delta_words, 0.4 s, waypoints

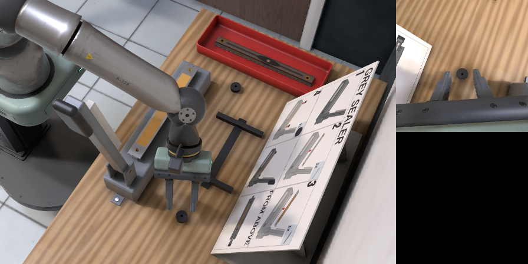R -31 1041 410, -5 84 -55, -100 0 9, 38. Camera 1097, 0 87 49, 100 0 0

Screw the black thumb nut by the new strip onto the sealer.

R down 37 near 9 tipaway 0
